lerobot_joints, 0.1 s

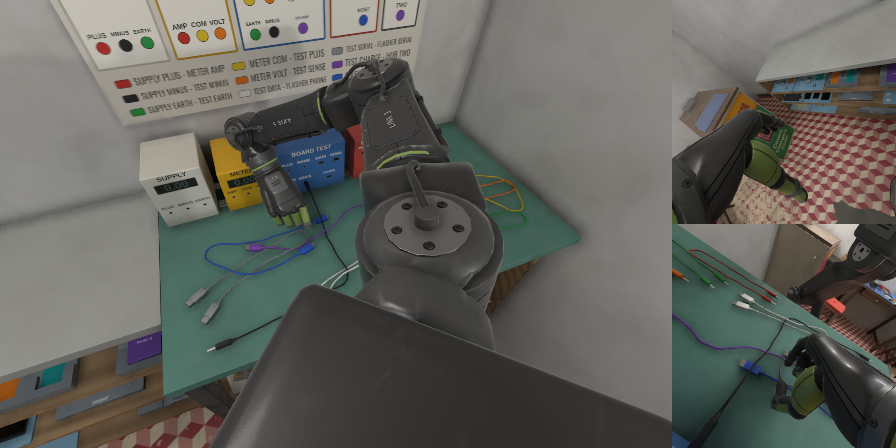R joints 80 70 -104 77 -70 100 47, 314 -480 33, -13 -17 -98, -78 62 0, 14, tips 17 26 107, 17 67 108, 7 43 74, -10 40 66, -21 39 60. L joints 109 96 -85 142 81 -81 46, 332 326 258, 0 0 -100, -100 0 0, 96, tips 15 12 123, 21 -106 124, 4 -106 125, -13 -107 122, -28 -104 102. Torso joints 460. Base. Head -67 50. Camera 52 -72 576, 26 -60 -76, -92 -39 0
{"right_j1.pos": 79.7, "right_j2.pos": 70.5, "right_j3.pos": -104.5, "right_j4.pos": 77.0, "right_j5.pos": -69.9, "right_j6.pos": 100.0, "right_j7.pos": 46.6, "right_grip.pos": 15, "right_thumb_x.pos": 17.1, "right_thumb_y.pos": 26.4, "right_thumb_z.pos": 106.6, "right_index_x.pos": 17.1, "right_index_y.pos": 67.4, "right_index_z.pos": 108.0, "right_middle_x.pos": 6.5, "right_middle_y.pos": 43.4, "right_middle_z.pos": 74.0, "right_ring_x.pos": -10.0, "right_ring_y.pos": 40.1, "right_ring_z.pos": 65.8, "right_little_x.pos": -21.1, "right_little_y.pos": 39.2, "right_little_z.pos": 59.8, "left_j1.pos": 109.4, "left_j2.pos": 96.1, "left_j3.pos": -85.2, "left_j4.pos": 141.6, "left_j5.pos": 81.4, "left_j6.pos": -80.7, "left_j7.pos": 46.3, "left_grip.pos": 100, "left_thumb_x.pos": 15.0, "left_thumb_y.pos": 12.0, "left_thumb_z.pos": 123.1, "left_index_x.pos": 21.1, "left_index_y.pos": -105.7, "left_index_z.pos": 124.2, "left_middle_x.pos": 4.0, "left_middle_y.pos": -106.2, "left_middle_z.pos": 125.3, "left_ring_x.pos": -12.5, "left_ring_y.pos": -106.9, "left_ring_z.pos": 121.5, "left_little_x.pos": -28.1, "left_little_y.pos": -104.4, "left_little_z.pos": 102.2, "t1.pos": 460.5, "forward.pos": 0.0, "left.pos": 0.0, "turn_left.pos": 0.0, "pan.pos": -66.8, "tilt.pos": 49.5}

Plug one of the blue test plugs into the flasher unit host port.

{"right_j1.pos": 78.3, "right_j2.pos": 70.6, "right_j3.pos": -104.8, "right_j4.pos": 76.0, "right_j5.pos": -70.2, "right_j6.pos": 98.8, "right_j7.pos": 45.1, "right_grip.pos": 8, "right_thumb_x.pos": 17.6, "right_thumb_y.pos": 29.9, "right_thumb_z.pos": 105.6, "right_index_x.pos": 17.7, "right_index_y.pos": 63.3, "right_index_z.pos": 107.0, "right_middle_x.pos": 6.1, "right_middle_y.pos": 43.6, "right_middle_z.pos": 73.9, "right_ring_x.pos": -10.1, "right_ring_y.pos": 40.0, "right_ring_z.pos": 65.7, "right_little_x.pos": -21.2, "right_little_y.pos": 39.2, "right_little_z.pos": 59.7, "left_j1.pos": 109.4, "left_j2.pos": 96.1, "left_j3.pos": -85.1, "left_j4.pos": 141.6, "left_j5.pos": 81.4, "left_j6.pos": -80.7, "left_j7.pos": 46.3, "left_grip.pos": 100, "left_thumb_x.pos": 15.0, "left_thumb_y.pos": 12.0, "left_thumb_z.pos": 123.1, "left_index_x.pos": 21.1, "left_index_y.pos": -105.7, "left_index_z.pos": 124.2, "left_middle_x.pos": 4.0, "left_middle_y.pos": -106.2, "left_middle_z.pos": 125.3, "left_ring_x.pos": -12.5, "left_ring_y.pos": -106.9, "left_ring_z.pos": 121.5, "left_little_x.pos": -28.1, "left_little_y.pos": -104.4, "left_little_z.pos": 102.2, "t1.pos": 460.5, "forward.pos": 0.1, "left.pos": -0.1, "turn_left.pos": 0.0, "pan.pos": -66.8, "tilt.pos": 49.5}
